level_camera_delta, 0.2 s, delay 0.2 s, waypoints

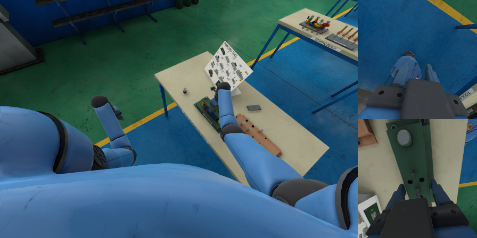R 272 775 508, 0 100 0, -84 0 -55, 68. L -413 731 371, 0 100 0, 65 0 76, 44. Base. Camera 875, 0 88 47, 100 0 0

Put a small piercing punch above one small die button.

R506452493500499500464 L500500500500500500500 B500500500
